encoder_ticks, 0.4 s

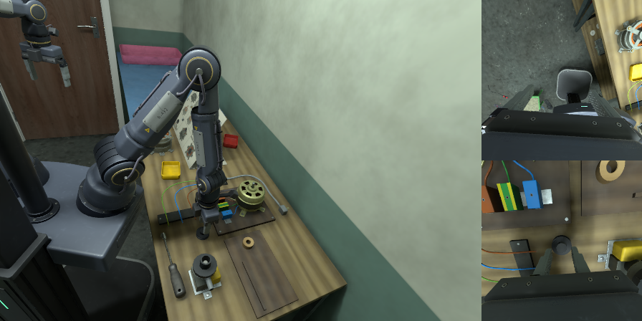R joints 49 19 -38 134 44 14 -65, 91 -454 56, 0 0 -100, -87 -50 0, 38. L joints -23 6 -8 102 -19 78 19, 381 202 340, 0 0 -100, 0 -100 0, 110. Torso joints 560. Base. Camera -442 -504 780, 79 -4 -61, 9 -98 18
2609,2268,1614,3571,2548,2211,1310,38,1790,2117,1953,3213,1832,2930,2269,110,560,0,0,2048

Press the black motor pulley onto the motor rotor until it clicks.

2756,2311,1774,3564,2653,2148,1202,38,1790,2117,1953,3213,1832,2930,2269,110,560,0,0,2048
